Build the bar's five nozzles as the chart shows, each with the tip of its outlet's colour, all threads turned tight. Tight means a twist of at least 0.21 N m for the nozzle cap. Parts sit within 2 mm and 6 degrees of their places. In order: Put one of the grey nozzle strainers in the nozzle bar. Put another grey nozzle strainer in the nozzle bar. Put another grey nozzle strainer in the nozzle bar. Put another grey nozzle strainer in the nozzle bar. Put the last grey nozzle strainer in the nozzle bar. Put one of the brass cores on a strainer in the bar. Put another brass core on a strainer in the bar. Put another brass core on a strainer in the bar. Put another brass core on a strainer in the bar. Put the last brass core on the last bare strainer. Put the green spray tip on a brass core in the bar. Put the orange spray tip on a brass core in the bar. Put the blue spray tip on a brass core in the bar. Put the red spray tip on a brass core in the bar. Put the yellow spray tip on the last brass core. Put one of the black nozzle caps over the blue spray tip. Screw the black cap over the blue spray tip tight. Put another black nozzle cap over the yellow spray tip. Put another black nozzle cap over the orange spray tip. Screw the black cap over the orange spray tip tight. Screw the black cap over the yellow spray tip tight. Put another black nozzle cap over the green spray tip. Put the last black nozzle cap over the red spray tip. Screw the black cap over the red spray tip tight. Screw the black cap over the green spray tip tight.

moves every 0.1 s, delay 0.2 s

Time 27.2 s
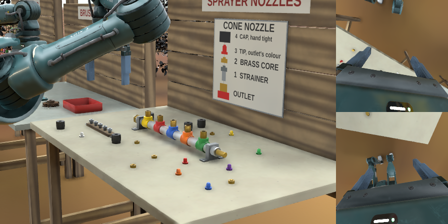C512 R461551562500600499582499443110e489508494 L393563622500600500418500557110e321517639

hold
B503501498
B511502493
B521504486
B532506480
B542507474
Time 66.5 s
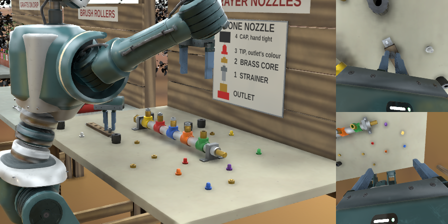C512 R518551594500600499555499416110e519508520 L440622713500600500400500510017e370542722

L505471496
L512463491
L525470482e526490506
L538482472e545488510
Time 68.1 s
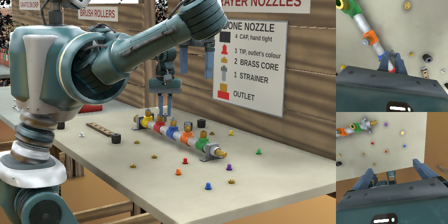C512 R518551594500600499555499416110e519508520 L497598674500600501400500509017e432532715

L543493468e537500463
L540494470499500500500
L536496474
L529500479
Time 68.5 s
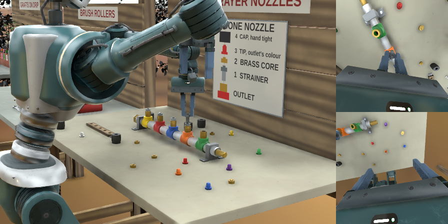C512 R518552594500600499555499416110e519508520 L517595661499600501400499509017e451532700

L517505487
L507509495
L502508500
hold
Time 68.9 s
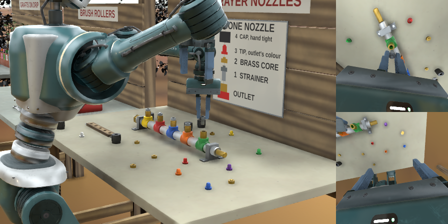C512 R518551594500600499555499416110e519508520 L527595654499600500400499509017e461534687

hold
hold
L500503498
L501506497
L501508497
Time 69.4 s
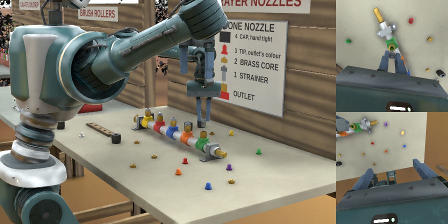C512 R518551594500600499555499416110e519508520 L528597653500600500400500509017e461535686

L500508499
L500509500
L500511500
L500512500
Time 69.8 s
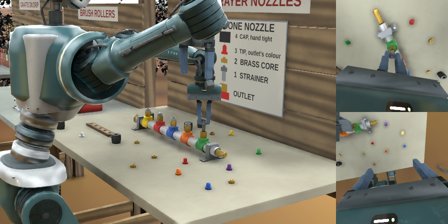C512 R518551594500600499555499416110e519508520 L528600652500600500400500509017e462536686

L500511500
L500507500
hold
hold
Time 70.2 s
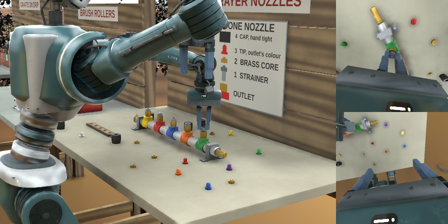C512 R518551594500600499555499416110e519508520 L528605653500600500400500509017e462539686

L500500500500500500516
hold
hold
hold
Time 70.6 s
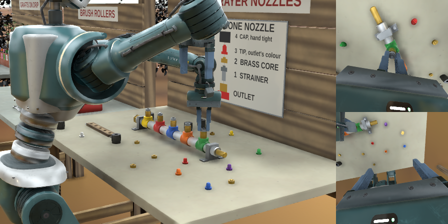C512 R518551594500600499555499416110e519508520 L528606653500600500400500509020e462539686

hold
hold
L500495500
L500487500
L492483499
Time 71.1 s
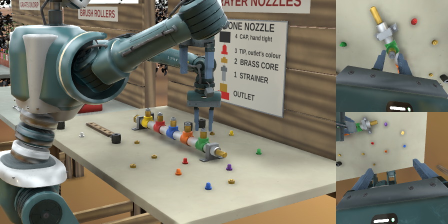C512 R518551594500600499555499416110e519508520 L528606653500600500400500509033e462539686

L479482496
L466491493
L457507491
L453518491
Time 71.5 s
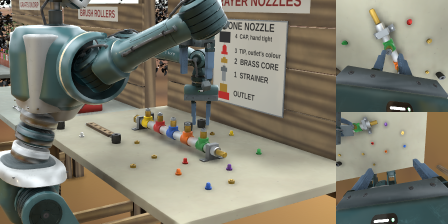C512 R518551594500600499555500416110e519508520 L524599652500600500400500509033e460535689

L452521491500500500500
L452522490e486502517
L454523490
L462525492
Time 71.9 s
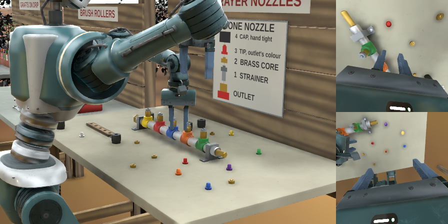C512 R518551594500600499555500416110e519508520 L504605647501600500400501509033e452535699

L474528495
L487525498
L495519499
L499511499
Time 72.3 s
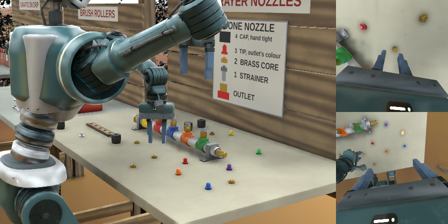C512 R518551594500600499555500416110e519508520 L488616643500600500400500509033e449539703

L500504500
hold
hold
L500505503
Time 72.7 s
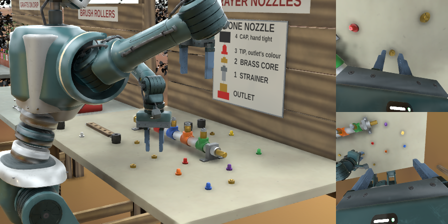C512 R518551594500600499555499416110e519508520 L486621643500600500400500509033e449542703

L499510505
L499512503
L500511501
L501508500
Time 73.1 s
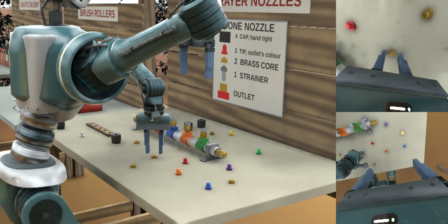C512 R518551594500600499555499416110e519508520 L486624644500600500400500510033e448543703

L500505500
hold
hold
hold
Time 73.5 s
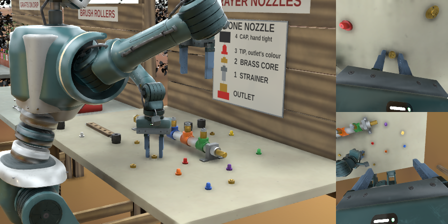C512 R518551594500600499555499416110e519508520 L486627644500600500400500510033e449545703

L500500500500500500467
hold
hold
hold
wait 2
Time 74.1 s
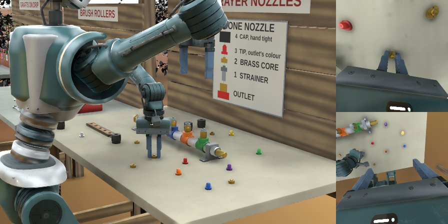C512 R518551594500600499555499416110e519508520 L486627644500600500400500510018e449545703

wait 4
L500496500
L500488500
L501478503
L503468509
L507465519
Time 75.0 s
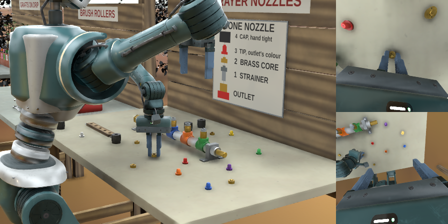C512 R518551594500600499555499416110e519508520 L486625644500600500400500510018e448544703

L510469531
L514475541
L516480546
L516483547501500500500
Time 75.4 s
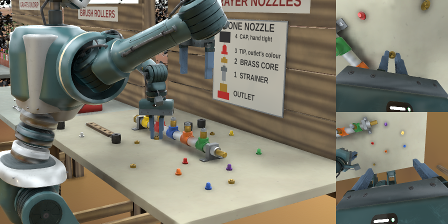C512 R518551594500600499555500416110e519508520 L489611652500600500400500510018e443536708

L516484547e485490509
L516484547
L516484545
L514487541
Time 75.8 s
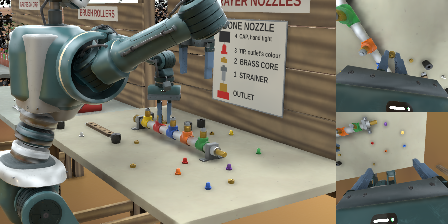C512 R518551594500600499555499416110e519508520 L495603673500600500400500510018e435533713

L512491535
L508498524
L504506512
L502508504
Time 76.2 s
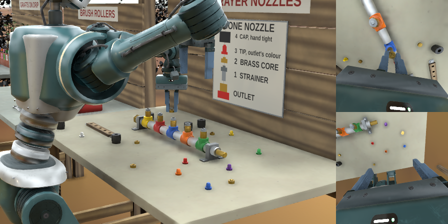C512 R518551594500600499555499416110e519508520 L501597691500600500400500510018e431531715

hold
L500501500
hold
hold
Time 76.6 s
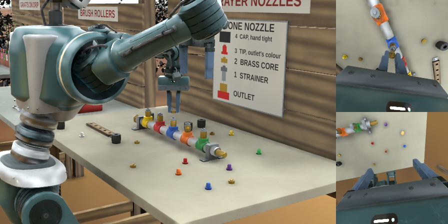C512 R518551594500600499555499416110e519508520 L502599694500600500400500510018e432533715

L499505497
L499508494
L500508495
L500507498
L500506500
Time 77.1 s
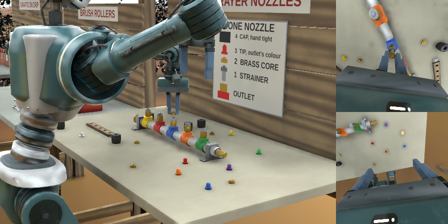C512 R518551594500600499555499416110e519508520 L502601693500600500400500509018e432534715

L500505501
L500503501
L500502500
hold
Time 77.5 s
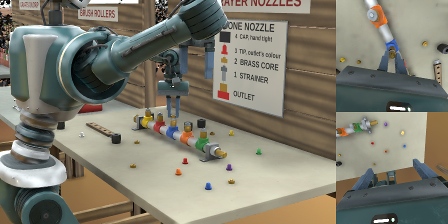C512 R518551594500600499555499416110e519508520 L502604692500600500400500509018e432535715

hold
L500501500500500500515
L500500500
hold
L500498500
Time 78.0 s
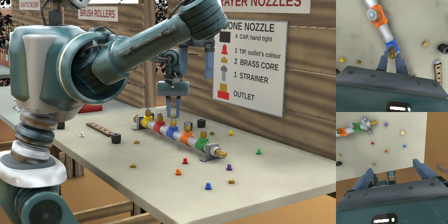C512 R518551594500600499555499416110e519508520 L502604693500600501400500509025e432535715

L500492500
L498486499
L488481498
L476482497
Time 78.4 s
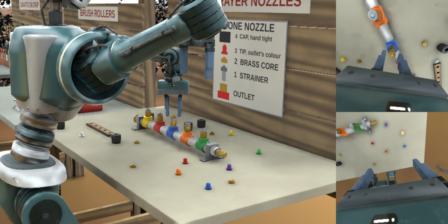C512 R518551594500600499555499416110e519508520 L502602692500600500400500509033e432534715

L465496496
L457512495e468500514
L455521495
L456523495
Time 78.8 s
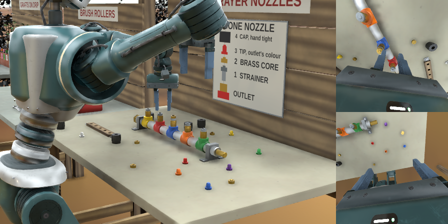C512 R518551594500600499555500416110e519508520 L490598690501600501400501509033e424531719

L462528495
L470533496
L481533498
L491529499
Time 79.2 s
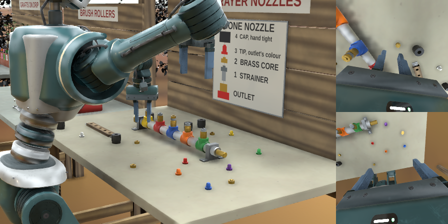C512 R518551594500600499555500416110e519508520 L472609688501600500400501510033e410535723

L497522499
L500514500
L500507500
L500502500
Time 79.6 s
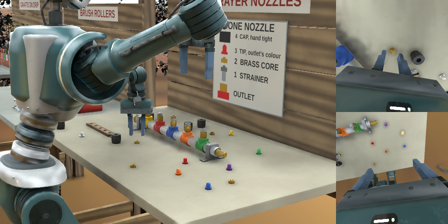C512 R518551594500600499555499416110e519508520 L468620687500600500400500510033e408540724

hold
hold
L499504501
L499509501
L499512500
